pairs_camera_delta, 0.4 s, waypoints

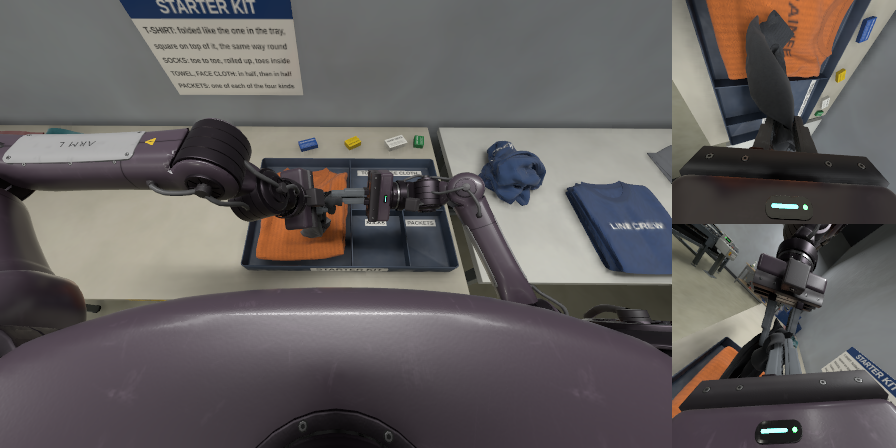R 1 -63 511, -100 1 -4, 0 -91 -40, 2. L -34 -50 521, 38 -4 92, -10 -100 -1, 26. Base. Head 0 63. Camera 713, 0 -45 -89

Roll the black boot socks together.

R: position x=+0 y=-28 z=-39 rotation rx=+0.1 ry=-0.1 rz=+0.3 grip=-2 | L: position x=+0 y=-27 z=-39 rotation rx=-0.1 ry=+0.1 rz=+0.2 grip=-1 | base forward=+0 left=+0 turn_left=+0.0 | head pan=+0.1 tilt=+0.0
